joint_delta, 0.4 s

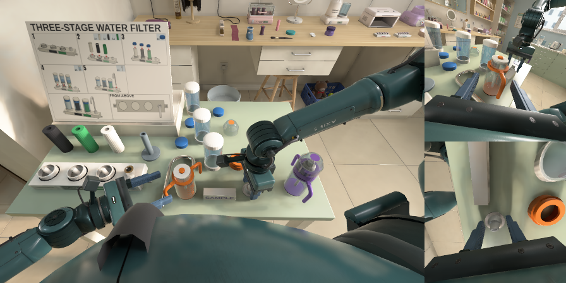R joints 91 53 -124 130 -111 65 -4, 305 -209 17, -2 -1 -100, 99 -10 -2, 46. L joints 26 53 -67 115 143 -19 80, 353 28 78, 21 -96 -17, -98 -22 2, 69. Torso joints 413. Base. Head -19 50. Camera 102 -25 517, 61 -21 -76, -32 -95 0

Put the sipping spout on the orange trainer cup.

R500500500500500500500480 L502502498502499501502500 B500500500
